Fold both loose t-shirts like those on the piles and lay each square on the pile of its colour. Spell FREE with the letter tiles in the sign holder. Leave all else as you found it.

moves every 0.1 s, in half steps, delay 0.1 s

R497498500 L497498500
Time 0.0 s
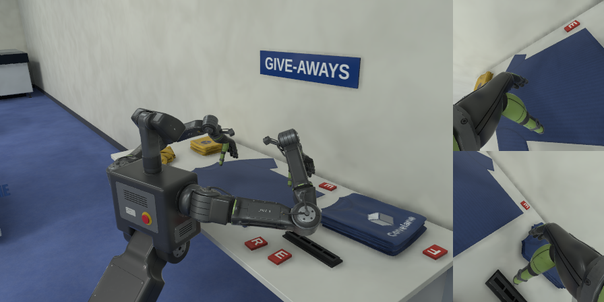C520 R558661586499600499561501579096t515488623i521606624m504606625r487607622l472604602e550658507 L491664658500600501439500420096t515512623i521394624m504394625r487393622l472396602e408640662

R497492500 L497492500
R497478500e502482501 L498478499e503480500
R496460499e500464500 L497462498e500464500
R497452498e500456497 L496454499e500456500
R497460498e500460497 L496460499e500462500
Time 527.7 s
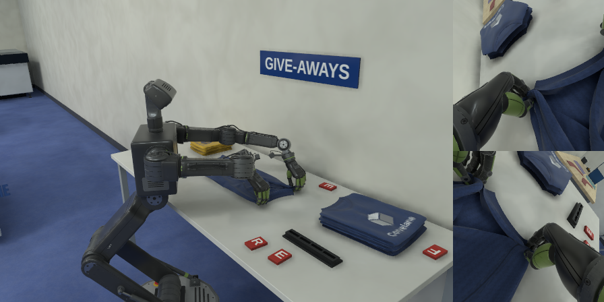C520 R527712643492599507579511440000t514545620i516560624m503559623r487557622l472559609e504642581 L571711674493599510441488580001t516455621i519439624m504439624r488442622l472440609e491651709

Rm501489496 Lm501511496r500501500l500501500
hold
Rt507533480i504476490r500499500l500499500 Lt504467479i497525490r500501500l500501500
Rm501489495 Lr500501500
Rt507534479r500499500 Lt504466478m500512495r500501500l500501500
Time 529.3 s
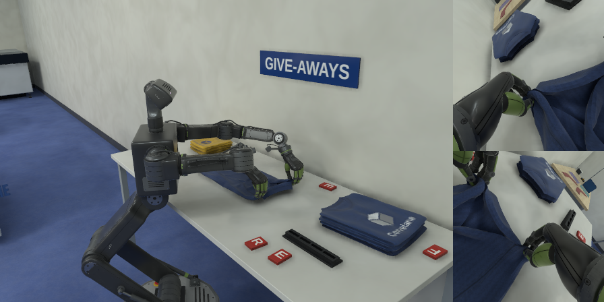C520 R525703645496600502582504443000t517547621i522560626m503557625r487553622l473554609e503636583 L569702676498600503437496578000t517454621i522438626m505440625r488446622l473444609e487646720

R475450527498494493500t504534478m501488494 L475448527495496496500
R474450528496492495500 L473450530495496496500
R474454528496492495500 L476452529494496495500
R478462523496494495500 L479460525494496495500
R484472518496494495500 L483470517495496496500
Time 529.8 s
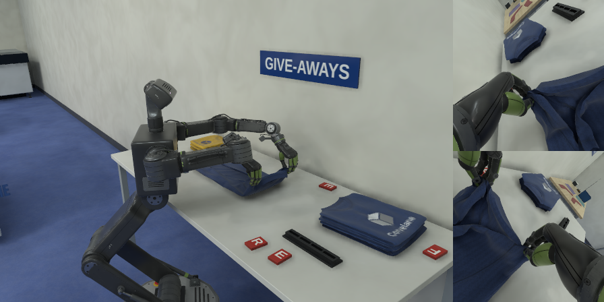C520 R519691652502600499586498449000t517548621i521561626m503556625r487552622l473554609e502629590 L564689684502600498434503575000t517454621i522438626m505440625r488446622l473444609e480642733

R491482508498496496500e495484514 L490482507e491490513
hold
hold
hold
hold
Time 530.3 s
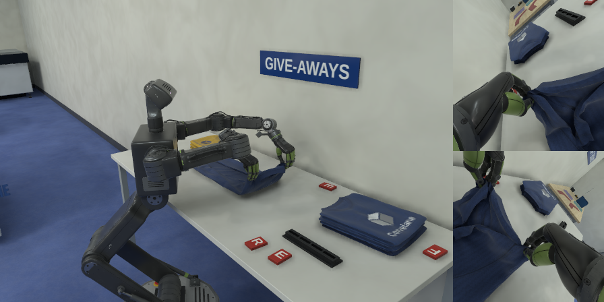C520 R518687655505600498587495451000t517548621i521561626m503556625r487552622l473554609e501626593 L562685686504600496433506574000t517454621i522438626m505440625r488446622l473444609e477640737

hold
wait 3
R492488504498498499500 L495488504498498499500
R487478511500494497500 L490478510497496498500
R484470515498494496500 L485468517
R483466517498494496500 L483464517500498497500
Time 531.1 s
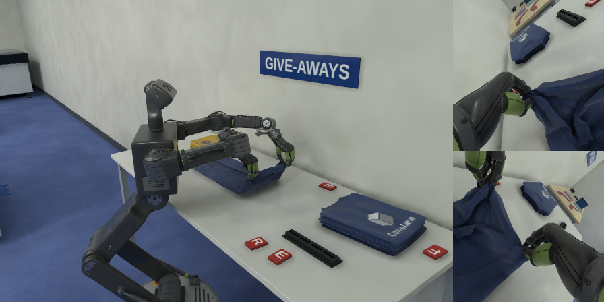C520 R517685656505600497588494453000t517548621i521561626m503556625r487552622l473554609e501625594 L561684687504600495431507573000t517454621i522438626m505440625r488446622l473444609e475639739

R483462520498494496500 L481460519498498496500
R482460521500494497500 L481458519497496498500
R480458520500496497500 L482458521497496498500
R477458521498494496500 L482458521
R479460522498494496500e485472524 L481458523498498499500
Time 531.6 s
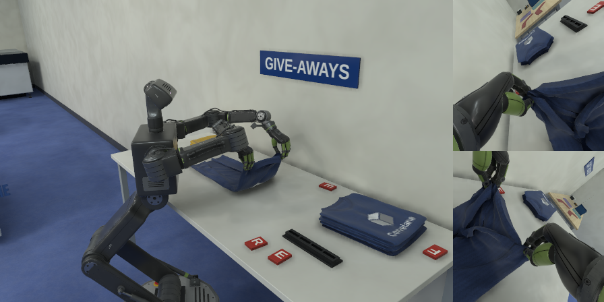C520 R512675662509600496590490457000t517548621i521561626m503556625r487552622l473554609e498620600 L557674693507599493430510570000t517454621i522438626m505440625r488446622l473444609e470636745

R479462522498494496500e479462525 L479460522497498498500
R478460523498494496500e475454527 L478460523496496495500e474486518
R477460525499494494500i498470486e474460528 L477460525498496496500
R475460527499494494500e471460529 L477458528498496496500
R474462528498494496500e466460530 L477460528495498496500
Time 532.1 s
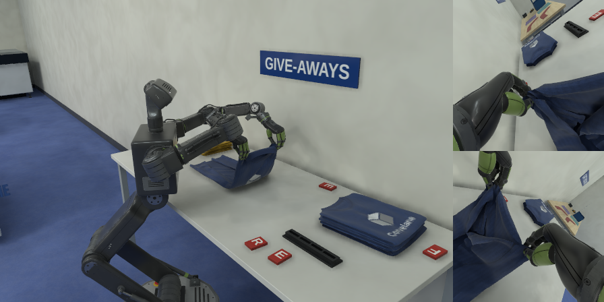C520 R507665669514599495592485463000t517548621i521561626m503556625r487552622l473554609e493610606 L552663700511599490428514568000t517454621i522438626m505440625r488446622l473444609e463633750

R475460527499494494500e469466529 L477460528495498496500
R477464525499494494500e474478525 L477462525495496496500
R480470520499494494500e476480522 L482468521496496495500
R485478514498494496500e478480516 L485478517498496496500
R491486506 L491486506
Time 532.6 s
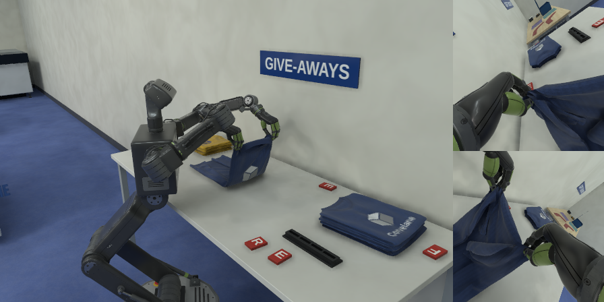C520 R502656676518598494593480468000t517548621i521562626m503556625r487552622l473554609e485601613 L546654707515598487427520565000t517454621i522438626m505439625r488446622l473444609e455632755

hold
R500498497501500498500
L500496497
hold
hold
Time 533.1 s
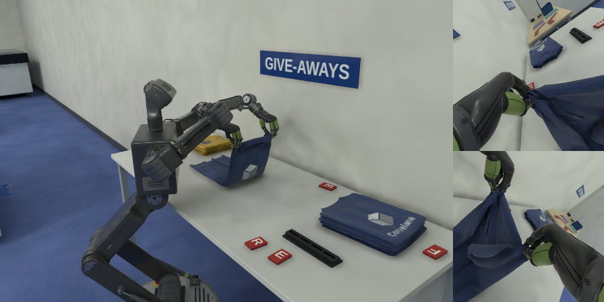C520 R501654677520598494593479470000t517548621i521562626m503556625r487552622l473554609e483600614 L545653708516598486426521564000t517454621i522438626m505439625r488446622l473444609e454631756

hold
hold
B498503500
B493511500
B487522500
B481532500
